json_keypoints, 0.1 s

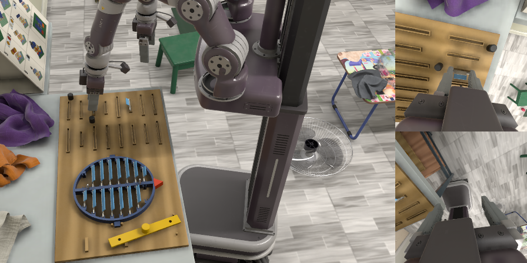R 331 -113 89, 0 0 -100, 0 -100 0, 94. L 460 129 43, 17 4 -98, 29 -96 1, 38. Base. Camera 45 1221 1072, 5 -70 -71, -99 -12 5
{"right": {"points": [331.5, -112.7, 208.6, 331.3, -55.7, 88.5, 331.3, -169.7, 88.6]}, "left": {"points": [439.2, 124.4, 160.9, 468.3, 101.3, 43.1, 451.4, 157.1, 42.4]}, "base": [0.0, 0.0, 0.000]}

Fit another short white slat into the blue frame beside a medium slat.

{"right": {"points": [331.9, -112.5, 208.4, 331.6, -55.7, 88.3, 331.6, -169.7, 88.5]}, "left": {"points": [438.4, 125.2, 155.5, 468.1, 101.7, 38.0, 451.2, 157.5, 37.1]}, "base": [-0.2, 0.0, 0.000]}
